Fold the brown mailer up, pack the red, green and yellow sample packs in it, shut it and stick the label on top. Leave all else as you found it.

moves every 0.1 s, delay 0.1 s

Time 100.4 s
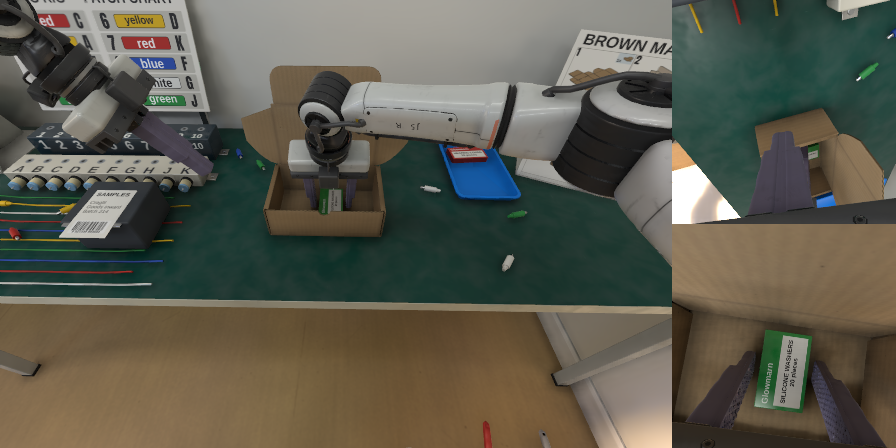C548 R495611363500595531600500498063e561537309 L442580352550585514503482598000e378530274 E497549

hold
hold
R500474500
R503450499500500500533
R513448498498500500500
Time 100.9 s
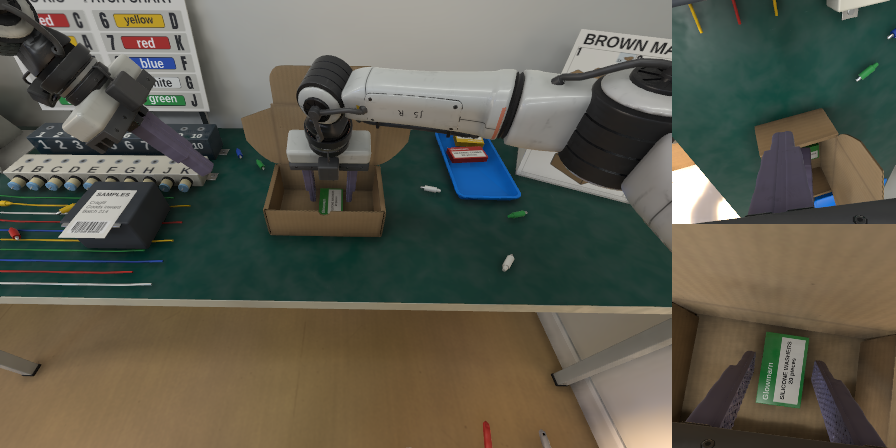C548 R495603363500595531600500498063e562535308 L443580352551585514503482598000e378530274 E497549

R527461497495500500500
R542474497492500500500
R554486496491500500500
R559495497491500500500
R559501500493500500500
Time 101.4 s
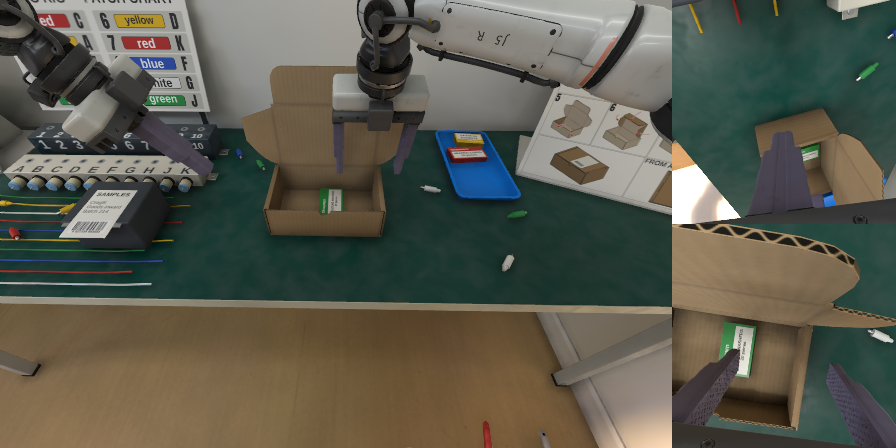C548 R516587361500598520600500499096e575526306 L443580352551585514503482598000e378530274 E497549

R559506504495501500500
R559509509
R557511515502500499500
R555513522507500499500
R552514529512500499500
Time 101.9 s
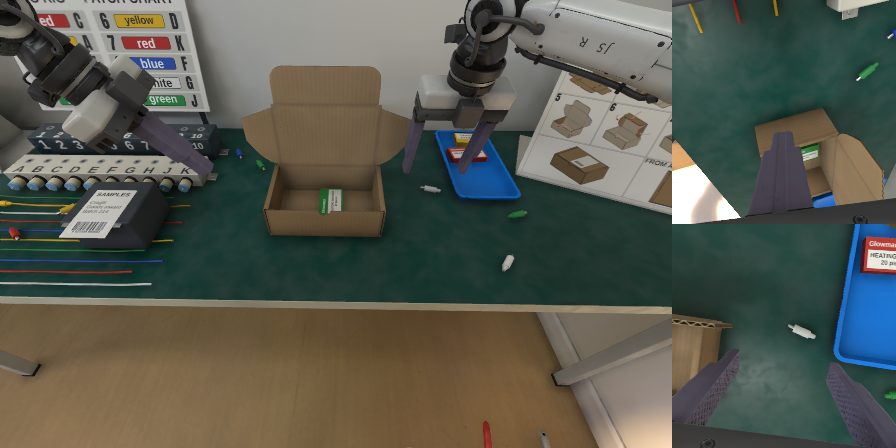C548 R548591367500599517600501498096e595530299 L442580352551585514503482598000e378530274 E497549

R549513535516500499500
R546512541522500499500
R544511544527501499500
R541510544530501499500
R535507539530500499500
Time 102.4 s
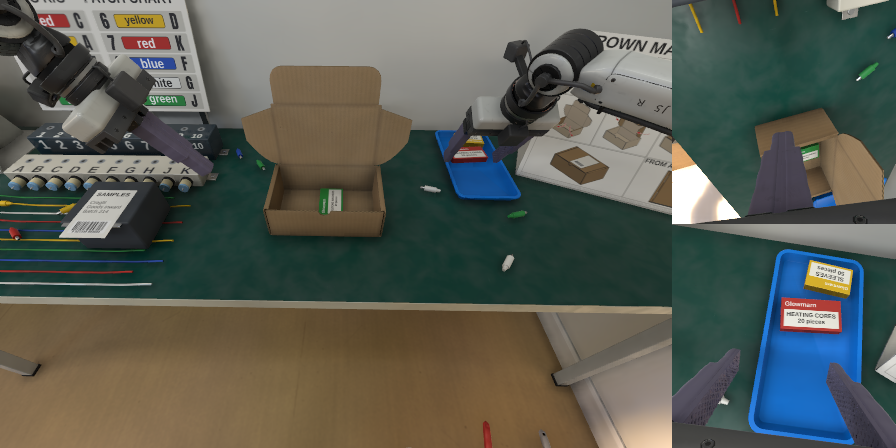C548 R574598388501585552600500498096e610537289 L442580352551585514503482598000e378530274 E497549

R519503523519499500500
hold
R498499502502500500500
hold
R500500500
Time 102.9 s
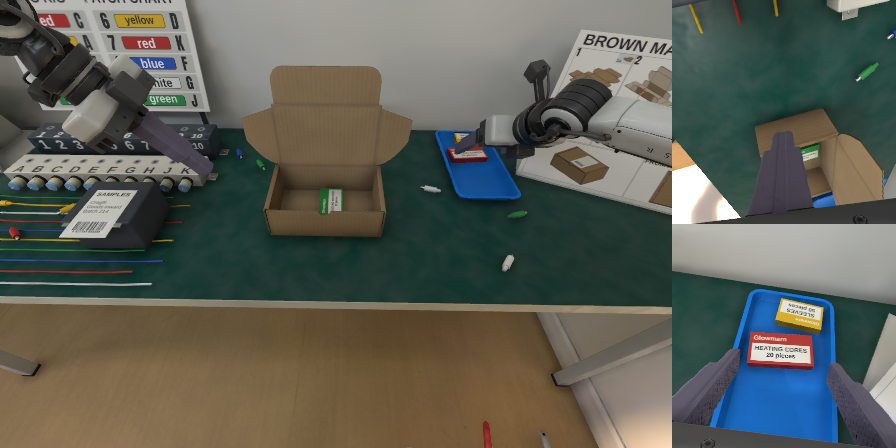C548 R581599396501571570600500498096e616542283 L442580352551585514503482598000e378530274 E497549

R500501500
R500511503
R501521505
R500521504e495505505
R499514503e496502504
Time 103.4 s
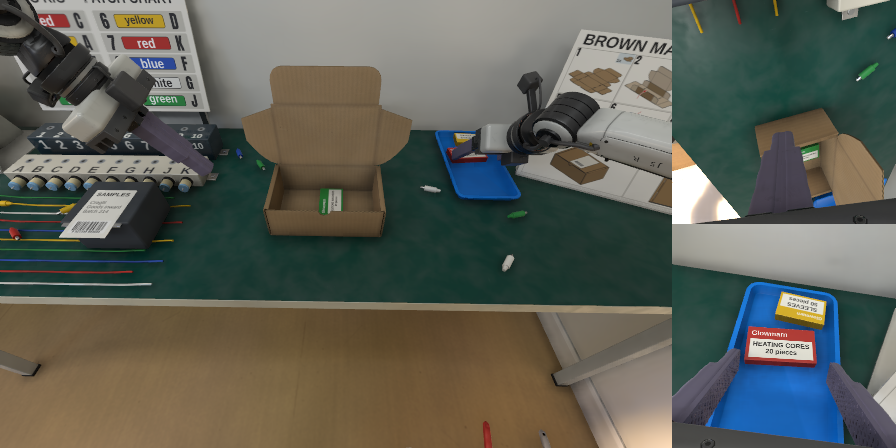C548 R582605397502571570600500498096e615544284 L442580352550585514503482598000e378530274 E497549

R499508503
R500504504
R500501509
R500500515
R501501516
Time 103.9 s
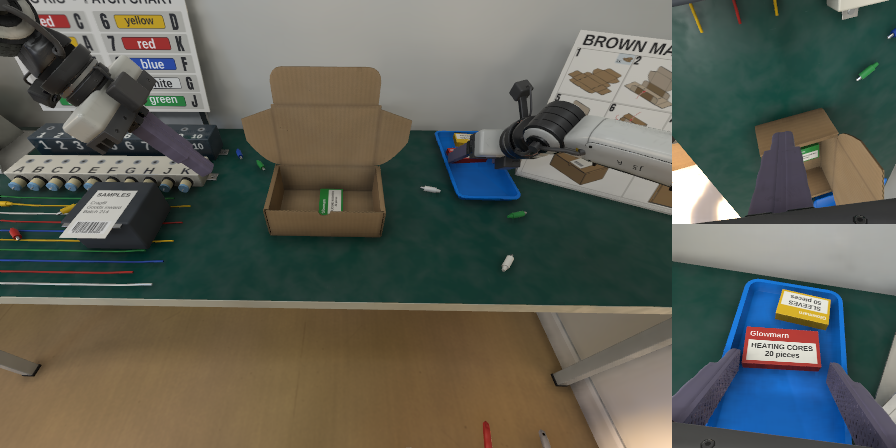C548 R581608401501571570600500498096e612545286 L443580352550585514503482598000e378530274 E497549

R501501514501500500487
R501501508
R501500503
hold
hold
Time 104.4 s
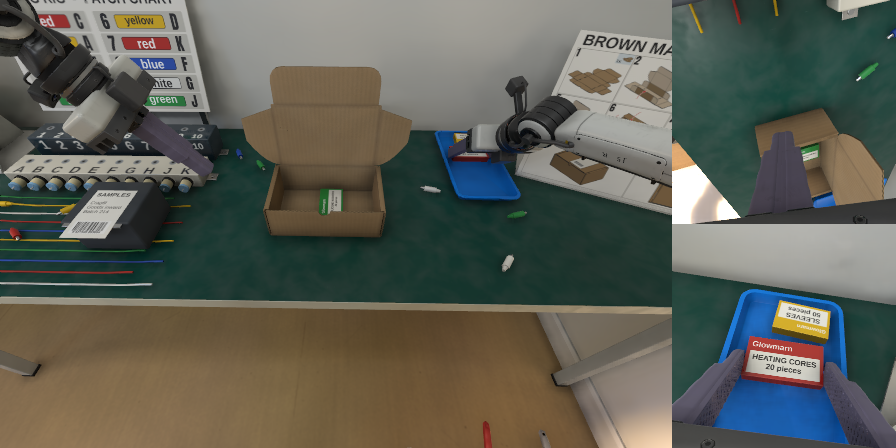C548 R582609406501571571600500498087e609546290 L442580352550585514503482598000e378530274 E497549

hold
R500500500500500500495
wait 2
R499483498498500500500
R495468493495500500500
R485469478486501500500
R474480463476501501500
R465484453472500501500
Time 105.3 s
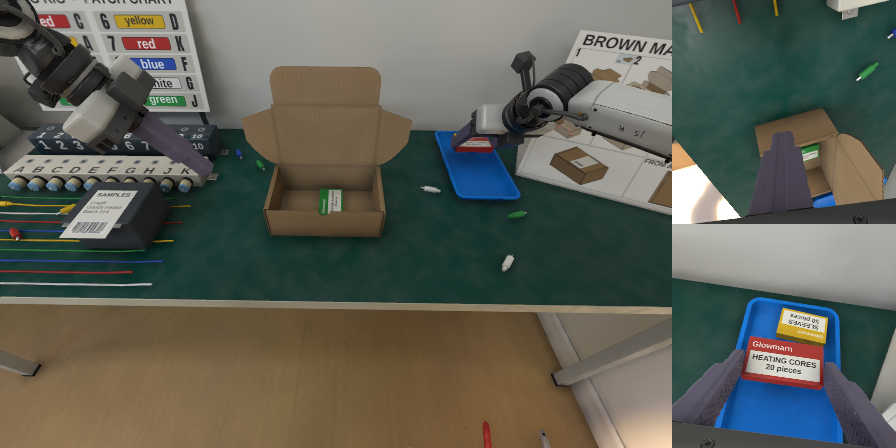C548 R579599401502577563600500498086e609540290 L442580352550585514503482598000e378530274 E497549

R461485448472499501500
R458485448475499501500
R456484451478500500500
R453484456483500500500
R450484461489500500500
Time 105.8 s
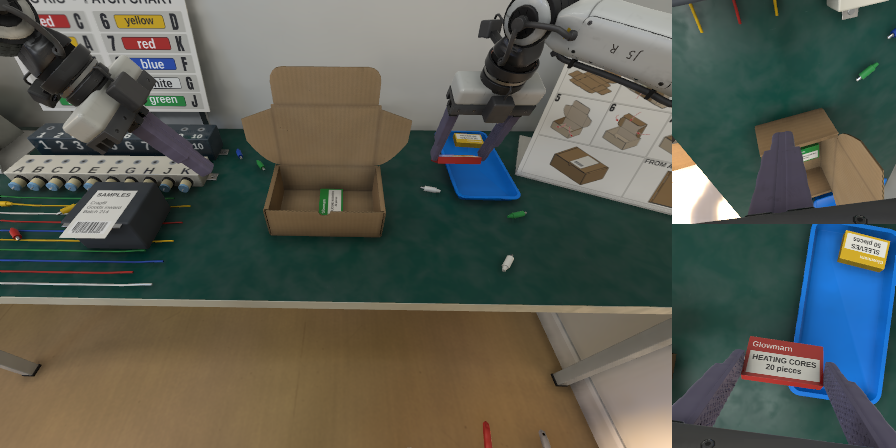C548 R558590375500597522600500498086e599530297 L442580352550585514503482598000e378530274 E497549

R446486468e480487508
R443488476502500500500
R441493486510500500500
R440499493516500500500
R440505500523500500500
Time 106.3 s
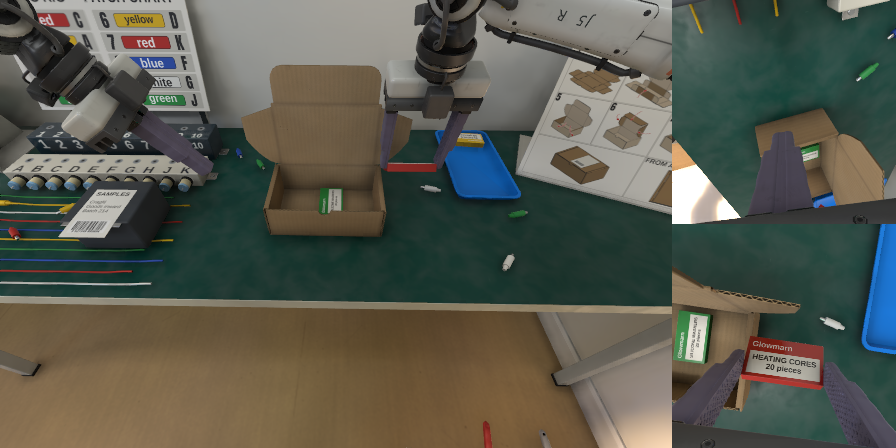C548 R528583360501598520600499498086e588524302 L443580352550585514503482598000e378530274 E497549

R440508505529499500500
R444511507532499500500
R452512507531499500500
R471508504519499501500
R490502501
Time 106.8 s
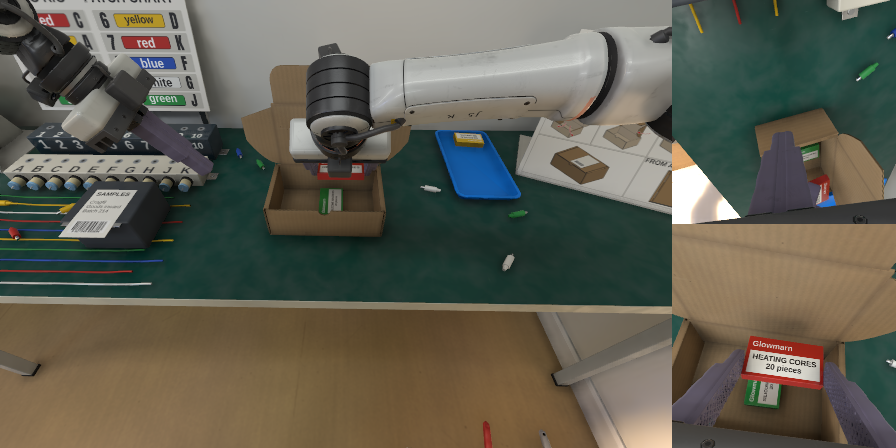C548 R498587361502575566600499498086e570525307 L443580352550585514503482598000e378530274 E497549

R500500501501500500500
hold
R501500500500500500500
R501500500
R501502500
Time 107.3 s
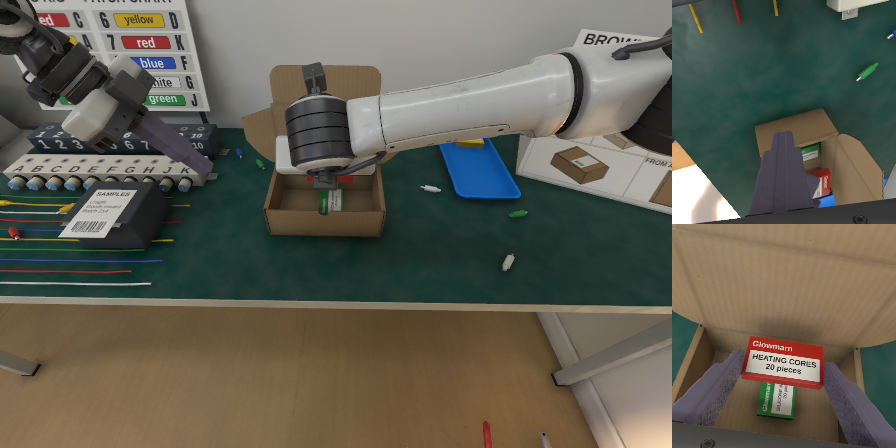C548 R495588362501571571600500498086e568525307 L443580352551585514503482598000e378530274 E497549

R500513500
R500524500
R500529501
R500528500
R500523500
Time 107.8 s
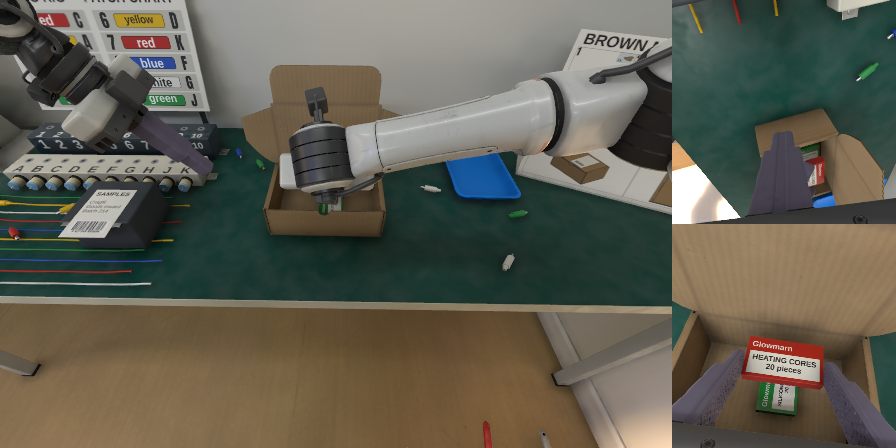C548 R495597362501571571600500498086e567530308 L442580352550585514503482598000e378530274 E497549

R500516500
R500510500
R500506500500500500514
R500503499
hold
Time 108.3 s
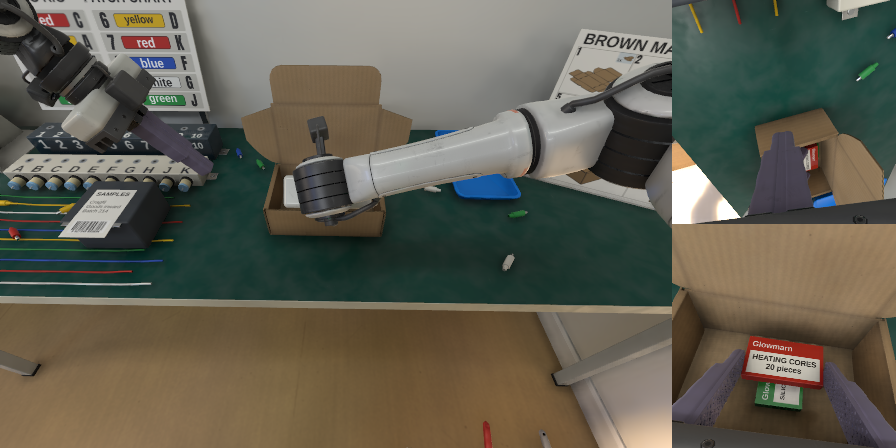C548 R495605362501571571600500498086e566535308 L442580352550585514503482598000e378530274 E497549

hold
hold
hold
R502474500499500500500
R507451500496500500478
R522456498486500500500
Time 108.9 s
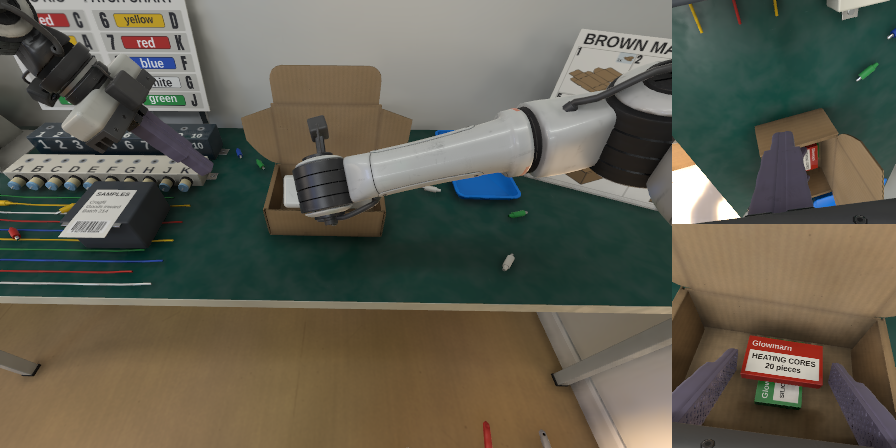C548 R495601362501571570600500498100e566532308 L442580352551585514503482598000e378530274 E497549

R539475497476500500500
R552489497472500501500
R559496497473501501500
R563501502478501501500
R564504507483500500500
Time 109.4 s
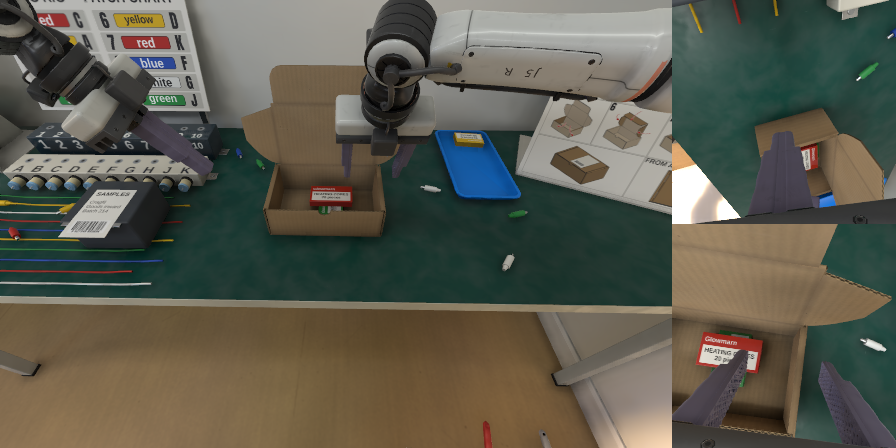C548 R517587360501593537600500498078e585524303 L442580352551585514503482598000e378530274 E497549

R563507515489500500500
R559508522495500500500
R556510531501500499500
R553511539506501499500
R549511546511501499500
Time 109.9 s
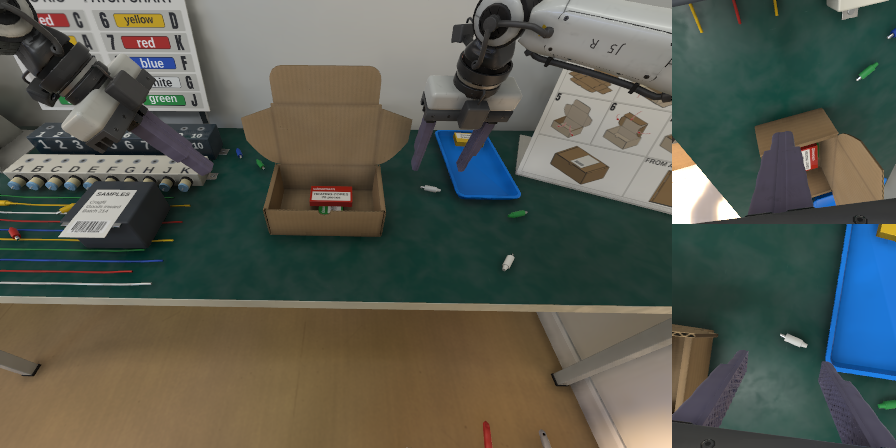C548 R551591370499598521600501498078e597528297 L442580352551585514503482598000e378530274 E497549

R544510551516500499500
R541510556520500498500
R538510559524501498500
R536508561528500499500
R533506557529500499500
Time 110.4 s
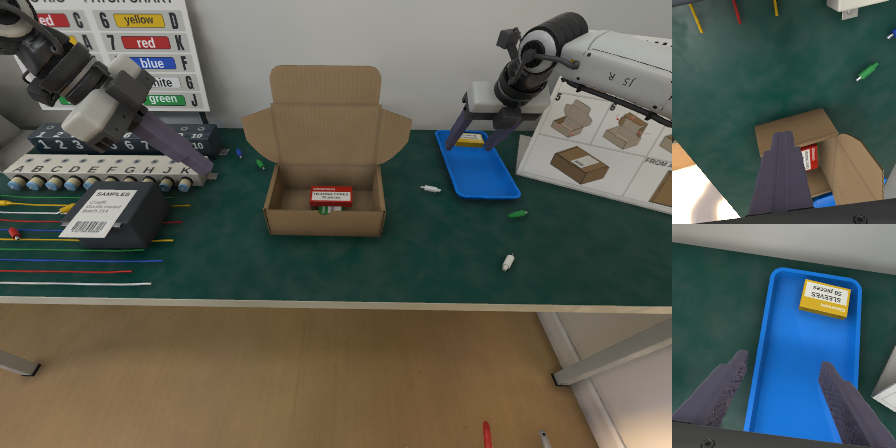C548 R575597398501588548600500497078e601536296 L442580352550585514502482598000e378530274 E497549

R520503536520500499500
R505500513
hold
hold
hold
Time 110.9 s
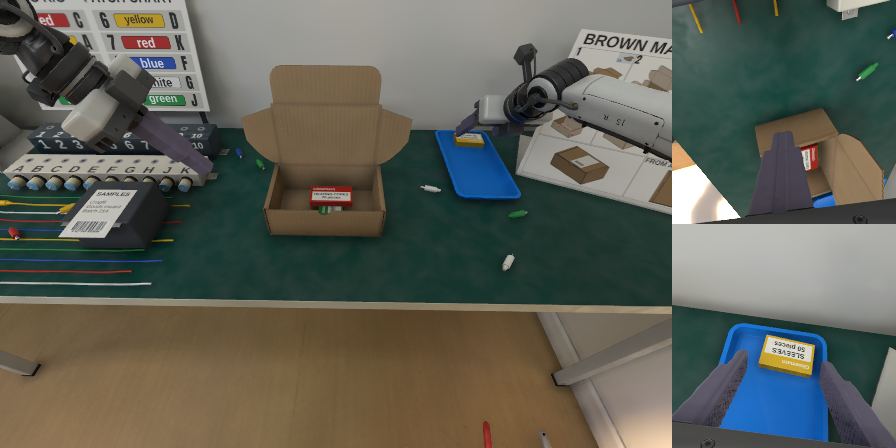C548 R585599414502571570600500497078e603542295 L443580352551585514503482598000e378530274 E497549

hold
hold
R499501501
hold
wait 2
R500510502
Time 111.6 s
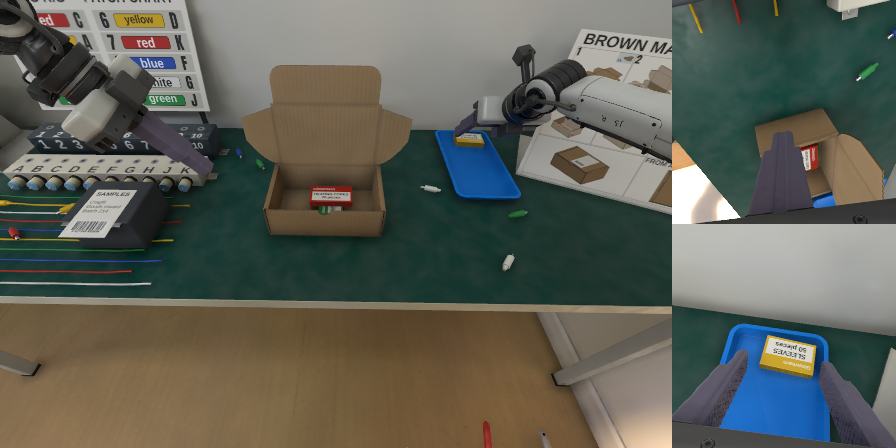C548 R584599414502571570600500497078e603542295 L443580352550585514503482598000e378530274 E497549

R500520504
R501520504
R502512503
R502505503
R502502504
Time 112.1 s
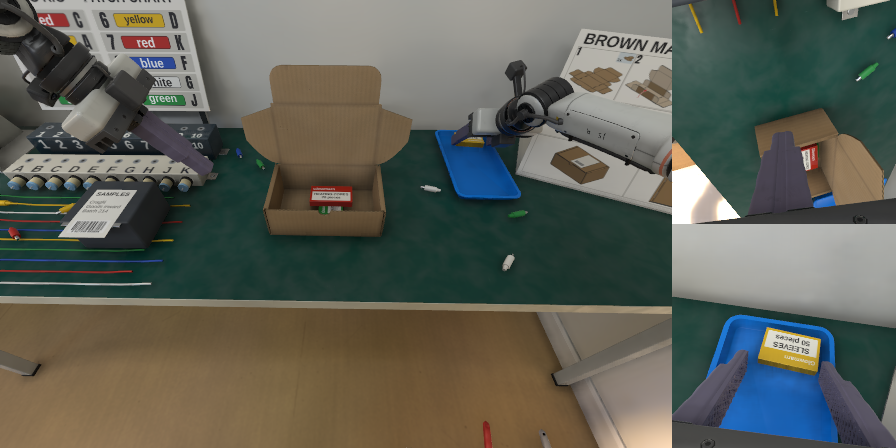C548 R585606416502571570600500498078e600546296 L443580352550585514503482598000e378530274 E497549

R501501508
R501501512
R500502513
R500502511500500500486
R499502507
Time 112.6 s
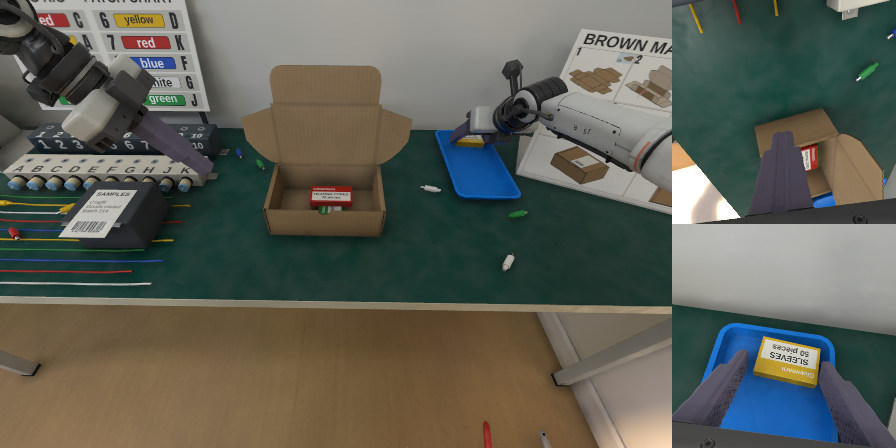C548 R585607421502571570600500498078e594547300 L443580352550585514503482598000e378530274 E497549

hold
hold
hold
hold
R500500500500500500495
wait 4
R501500499
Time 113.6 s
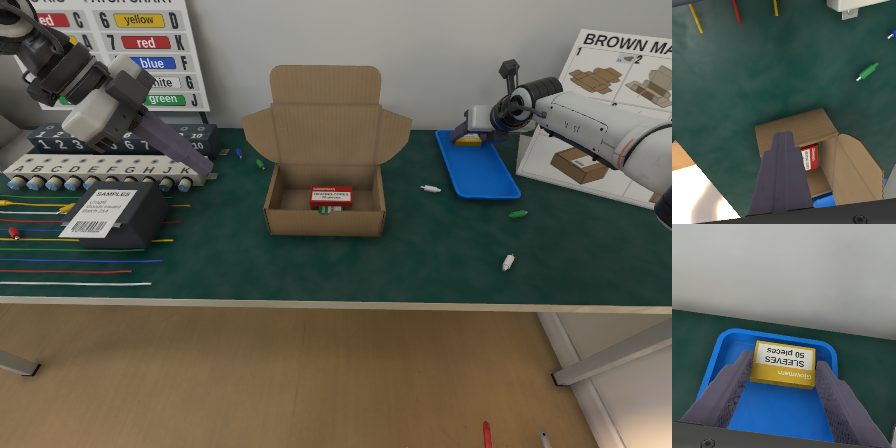C548 R585608422502571570600500498068e591548301 L442580352550585514503482598000e378530274 E497549

hold
hold
hold
R498483498499500500500
R495468492496500500500
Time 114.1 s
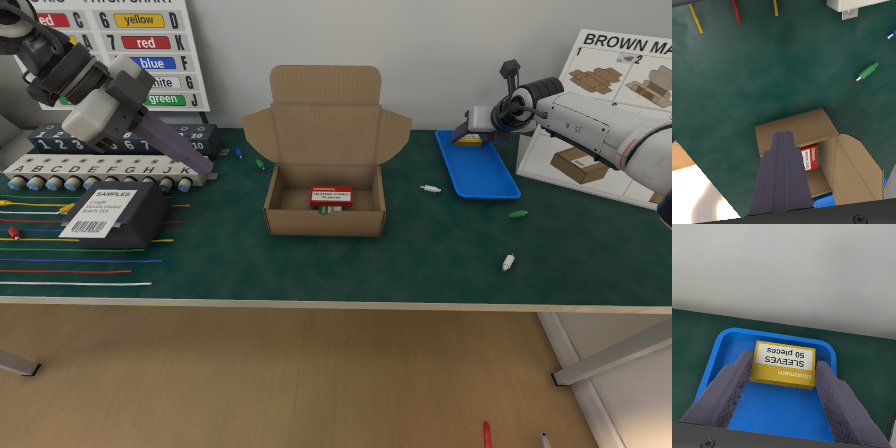C548 R585607422502571570600500498068e591548301 L442580352550585514503482598000e378530274 E497549

R487469476486500500500
R478481458477500501500
R472487447473500501500
R470488442472500501500
R467488441474500501500
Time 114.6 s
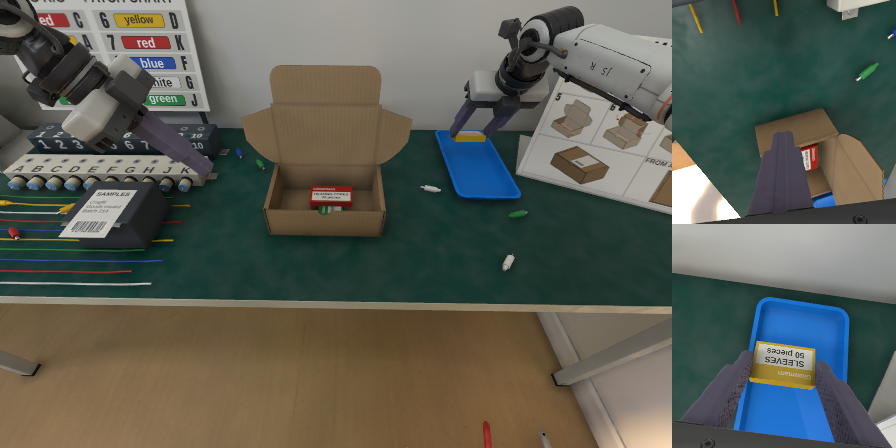C548 R575594403501590543600500497068e593536301 L442580352551585514503482598000e378530274 E497549

R464487442477499501500
R462487445481499501500e496484500
R460486449485500500500
R457486454490500500500
R452487460
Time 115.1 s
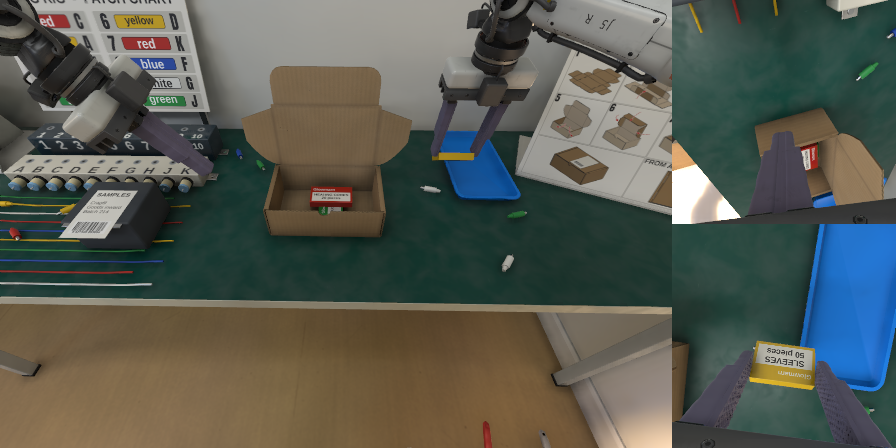C548 R555587374501599511600499498068e591528301 L443580352551585514503482598000e378530274 E497549

R448489467501500501500
R444491475506500501500
R441496484512499500500
R439500492518499500500
R440505499524500500500
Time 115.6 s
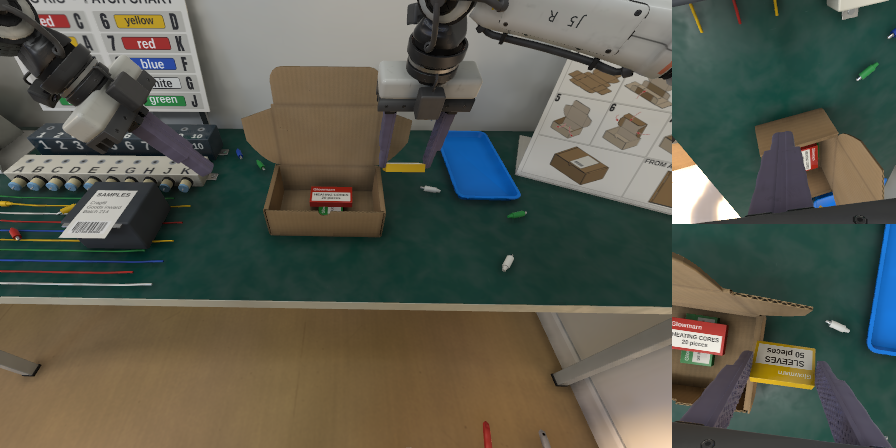C548 R525583360501597523600499498068e587524302 L442580352550585514503482598000e378530274 E497549

R441508503529500500500
R443512505532499500500
R449512505530499500500
R469507503519499501500
R490503501
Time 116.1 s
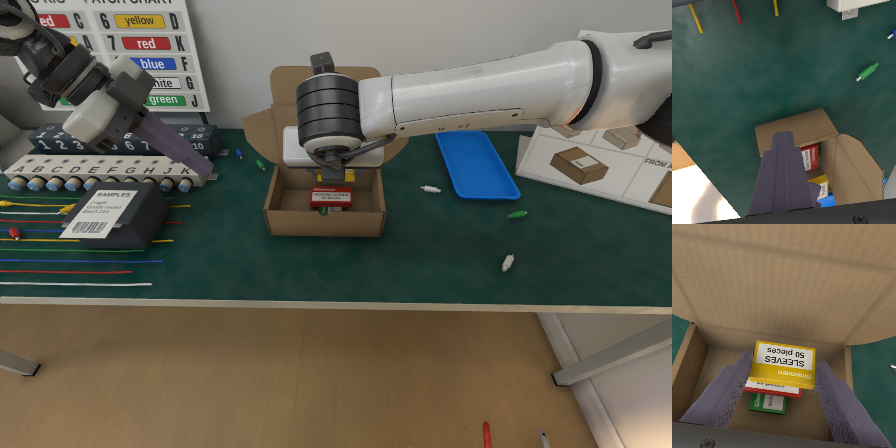C548 R496588361502573569600499498068e570524307 L443580352550585514503482598000e378530274 E497549

hold
hold
R500500500
hold
R501505500
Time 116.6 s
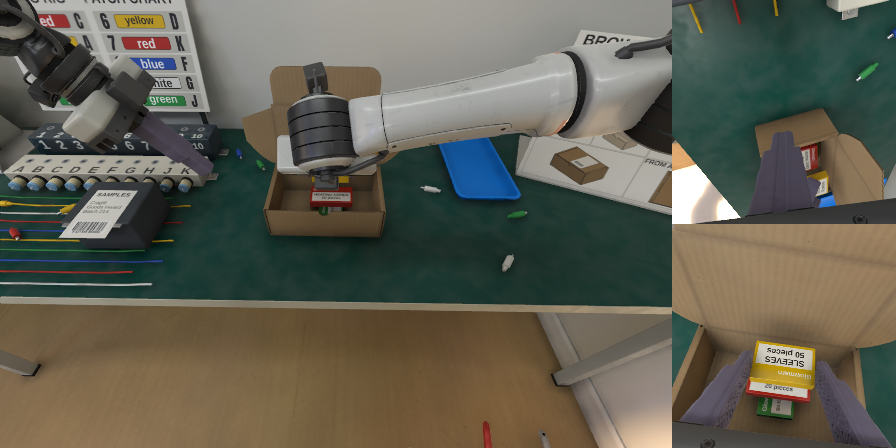C548 R495588362501571570600500498068e568525307 L443580352551585514503482598000e378530274 E497549

R501513500
R500520500
R499522500
R500520500
R500517500
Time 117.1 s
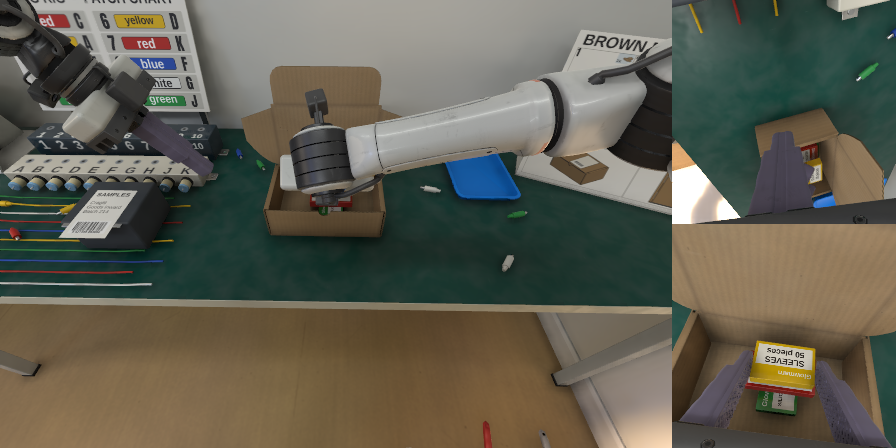C548 R495597362501571570600500498068e567529308 L442580352550585514503482598000e378530274 E497549

R500512500
R500507500
R500504499500500500514
R500502500
R500501500
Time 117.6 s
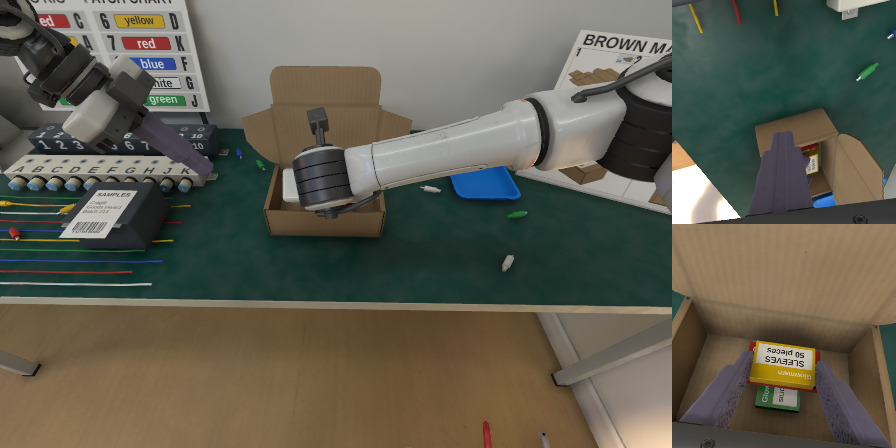C548 R495601362501571571600500498068e566532308 L442580352550585514503482598000e378530274 E497549

hold
hold
hold
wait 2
R500475500501501501474 L526506506500500495500
R501451501503503504500 L551511513500501491500
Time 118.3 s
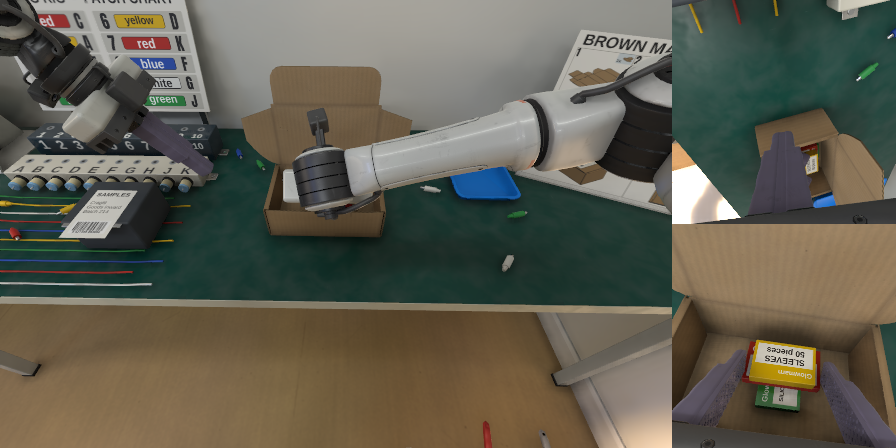C548 R495602362501571571600500498082e566532308 L442580352550585514503482598000e378530274 E497549

R503448503506508512500 L561513515500502489500
R504457504507512519500 L556511515500502489500
R503464503502511525500 L534508509500501493500e516507514
R502469502495508528500 L512502503
R500473501491505530500
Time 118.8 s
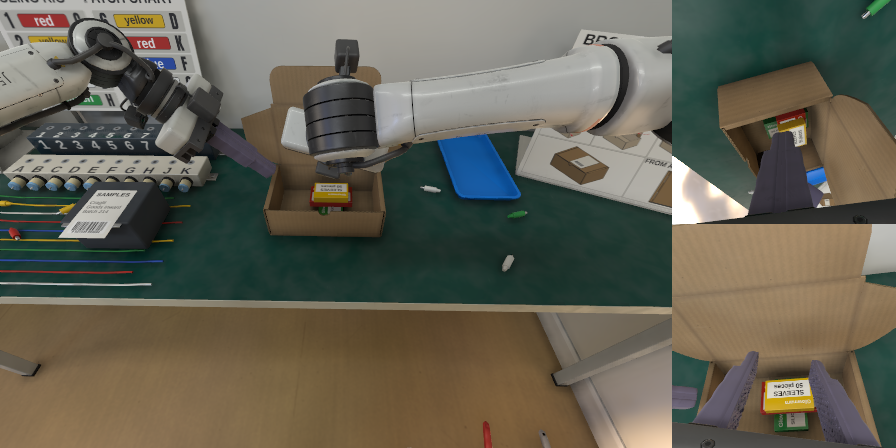C548 R496577363494565576595527484056e575525306 L469586358564576511503483599000e389536285 E497549

R498475501489503530500
R498478501489502530500
R498478502489501531500
R498478503490500531500e531515485
R498477504491501531500
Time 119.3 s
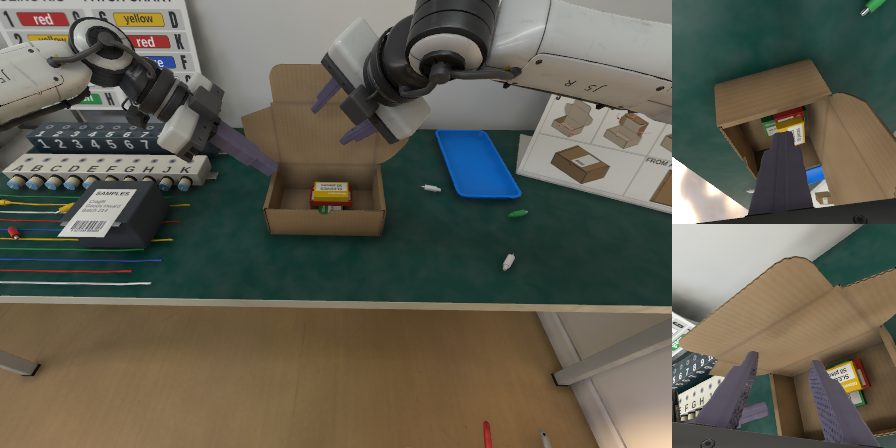C548 R496563363459566563564570469056e594531300 L469585358565575512502482598000e388536285 E497549

R499475506491502531500
R500475509491503531500
R503473515489505528500
R505472520486509523500
R506476523482513511500
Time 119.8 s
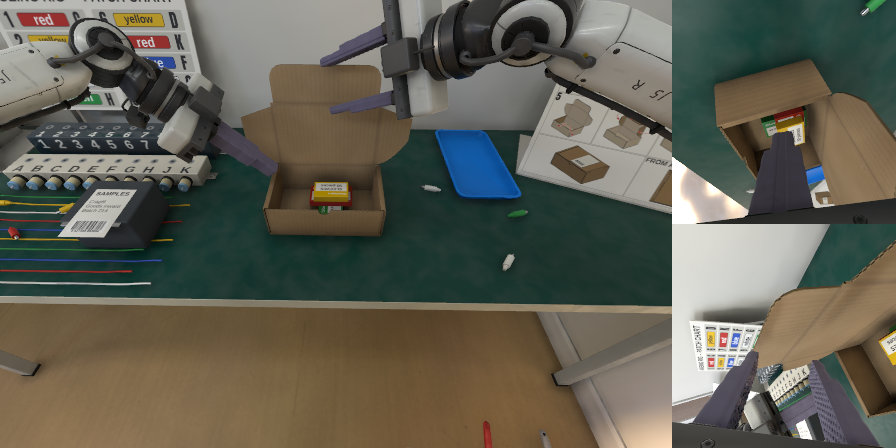C548 R496549368430545556516586451056e605540293 L469585358565575512502482598000e388536285 E497549

R507483521479514500500
R505490512486509497500
hold
hold
hold
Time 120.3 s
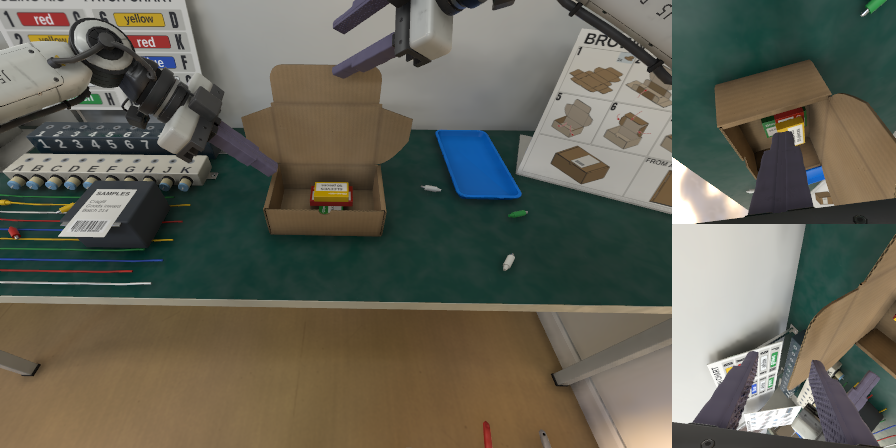C548 R498541376437554555499570429056e598533298 L469585358565575512502482598000e388536285 E497549

R500515500 L500512500
R500530499 L500522501
R500532501 L500522501
R500525502501500500478 L500514500
R501518499508500500500 L500508499
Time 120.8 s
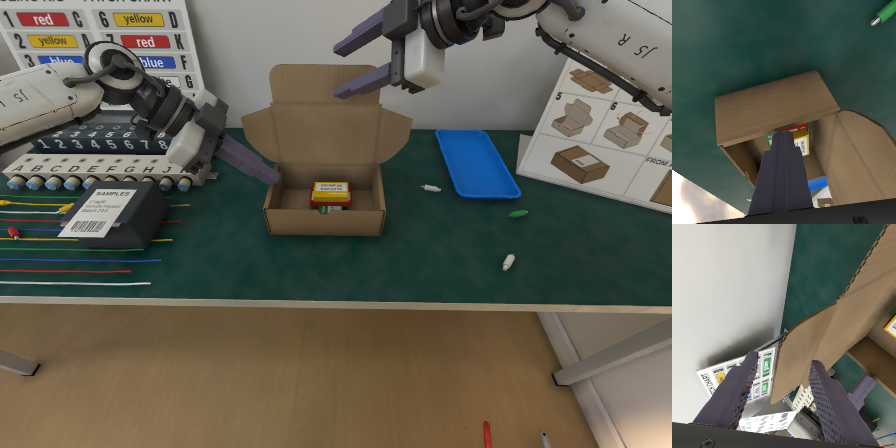C548 R499551376437554556499571430056e599538297 L469592359565575512502482598000e389539285 E497549

R501515496515500500460
R500513493517500499500
R499515492517500499460
R499522495516500499490e509524489
R499514498518500500488e505526490
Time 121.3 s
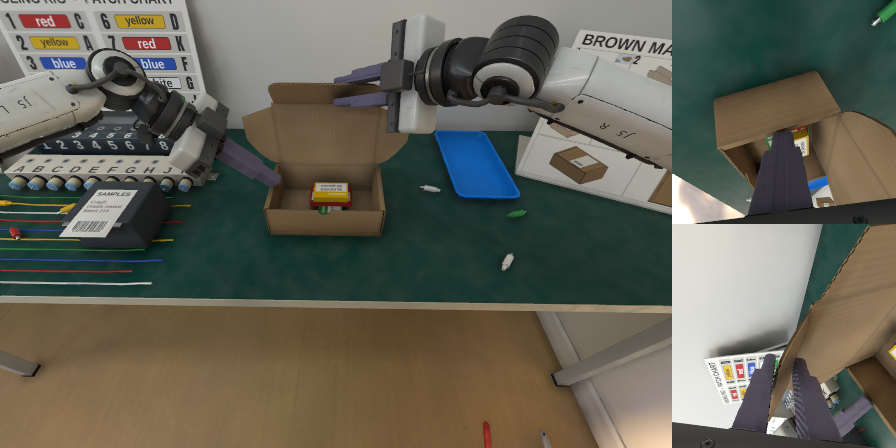C548 R499558374437538568499587450012e606547293 L469592359565575513502481598000e388540285 E497549

R499510498518500500500e503531489
R498507499518500500500e498540488
R498506501517500499500e490554485
R498502502516499499500e478570478
R499504502516500500500e468575470
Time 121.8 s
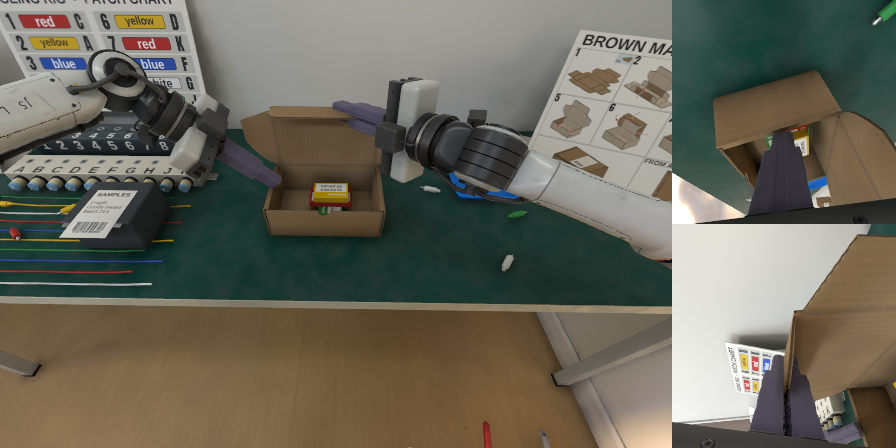C548 R498562372437514576500598482002e606567285 L469593359565575513502481598000e388540285 E497549

R500505504517500500500e465565467
R501506504517501500500e468549470
R501506504517501500538e475534476
R501500503512502500500e482520486
R501491502504502500500e488509496
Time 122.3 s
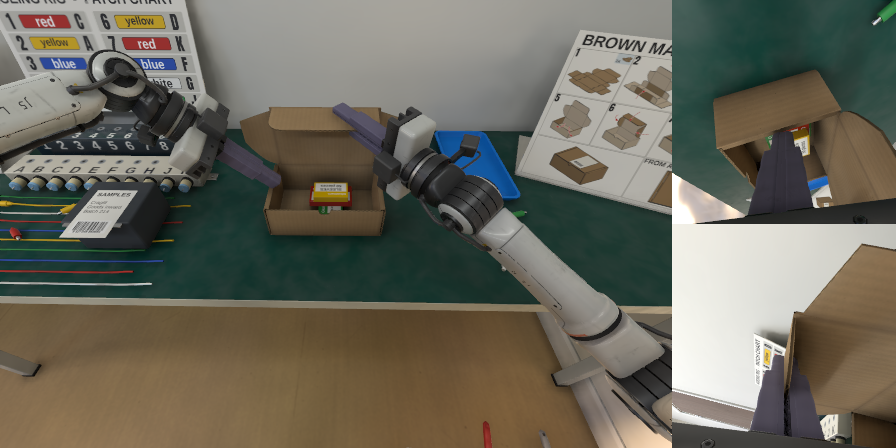C548 R498563372436489576500599515002e591596270 L469593359565575513502481598000e388540285 E497549

R501487502e490505501
R500494501499501500500e493503500
hold
hold
hold
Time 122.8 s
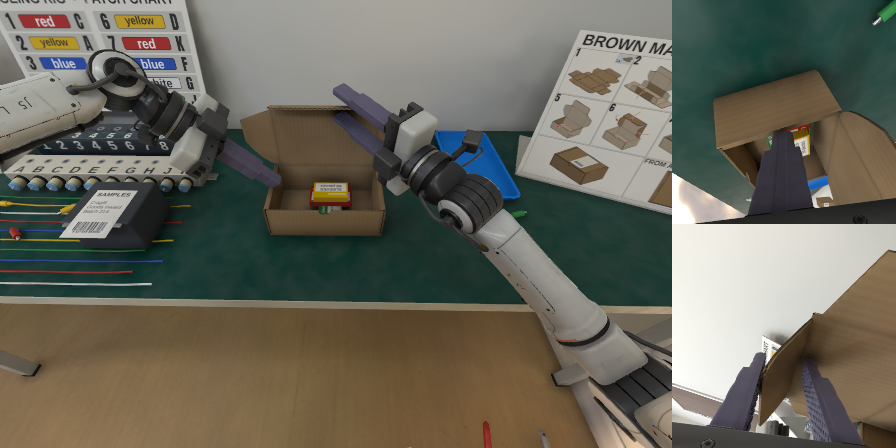C548 R499559371437487577501598518040e588598270 L469593359565575513502481598000e388540285 E497549

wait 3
R500501502
hold
R500502502
hold
hold
R501502499
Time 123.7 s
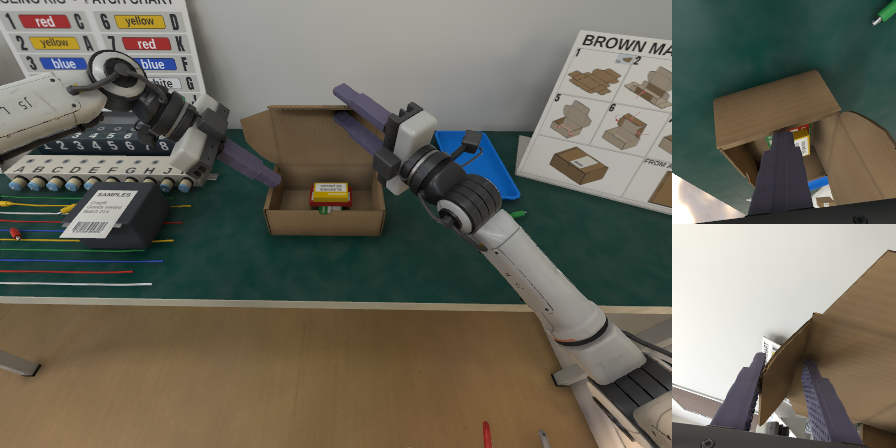C548 R499559372437486577501598518040e588599270 L469593359565575513502481598000e388540285 E497549

R511502487e506507485
R523503474e512512469
R530503465499500500500e516512458
R532502463497500500504e516509456
R530500473488503500500e506507471
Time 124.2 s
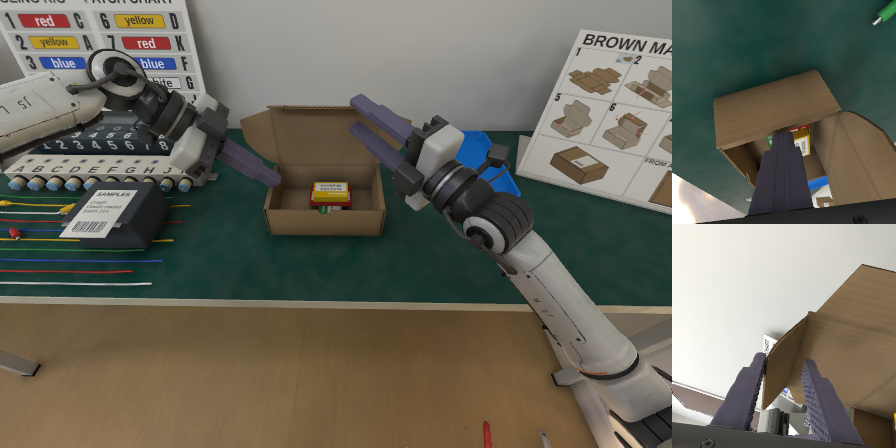C548 R507560362437487577501599517040e593602258 L469593359565575513502481598000e388540285 E497549

R525498485478505500500 L499505499
R522497492472506499500 L498494499
R521497496469507499500 L495480500499500501540
R520496500467508499500 L490464502499498501540
R520496504467508499500 L484456505498496503540
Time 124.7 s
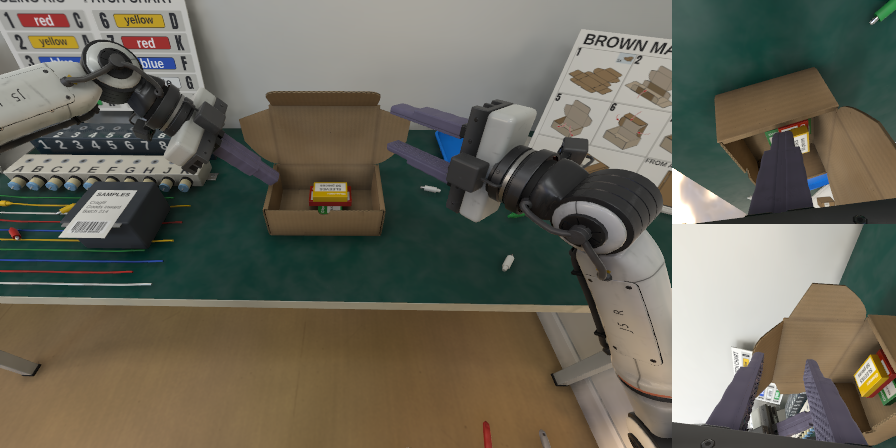C548 R521560352444520580502597477044e594600260 L468589359565575512502482598000e388538285 E497549

R521497509467508498500e494456559 L479454509496494507534
R520497512468507498500 L477455513495493510500
R514497512473505498500e496456539 L481468519494494513500
R509498512479504499500e503460526 L486482524493494514500
R509500512481504499500e505463519 L490488526494494515500
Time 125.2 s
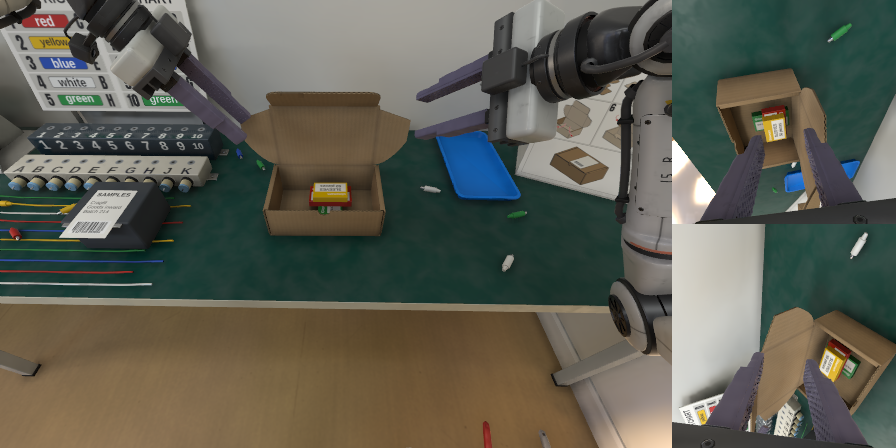C548 R531558357455565561497568426044e592578289 L458566365552585512493489599044e395523288 E497549

R508500514480505499500e502459519 L493491519496496512500
R505500520476506499500e495450522 L497496509
R501502522474506499500e487448522
R497508519475506499500e482456517
R495514516477506499500e477460515
